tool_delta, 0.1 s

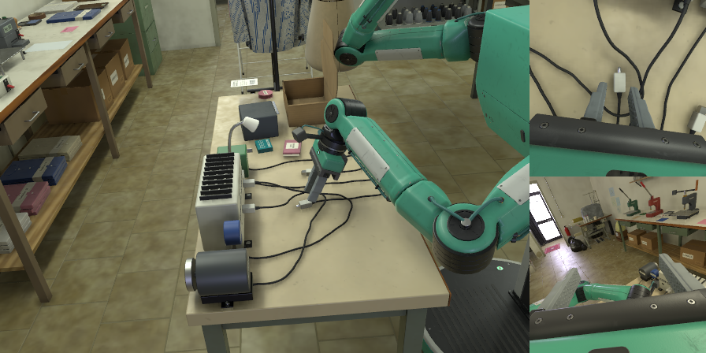R 235 216 1087, -49 7 -87, -87 6 50, 110. L 58 641 947, -39 92 -5, -12 0 99, 30. Camera 683, -4 53 85, 100 8 0

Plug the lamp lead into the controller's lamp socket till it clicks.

R500500500500500500500 L500502509502501493495
